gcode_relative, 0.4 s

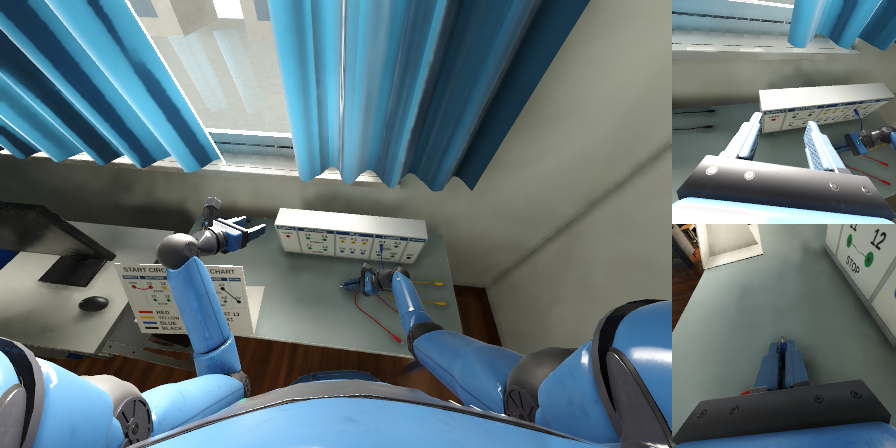R 487 -73 23, 13 81 -57, 99 -16 0, 11. L 533 223 394, 72 -39 -57, -47 -88 0, 60. Base. Camera 105 -4 939, 61 -3 -79, -5 -100 0

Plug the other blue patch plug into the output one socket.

T1 G91 G1 X3.8 Y-5.2 Z25.4 A1.0 B-3.3 C-6.0 S0.0
